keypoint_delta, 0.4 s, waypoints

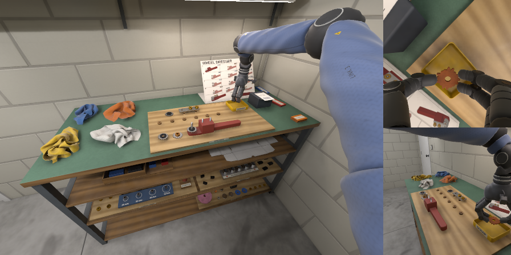R 314 447 904, 0 100 1, -52 1 -86, 41, tips 0 -32 159, 15 31 161, -15 32 161. Camera 511, 0 60 80, 100 0 0

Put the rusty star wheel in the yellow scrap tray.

R499506498493500487508500513t500508497i500494498m500494498
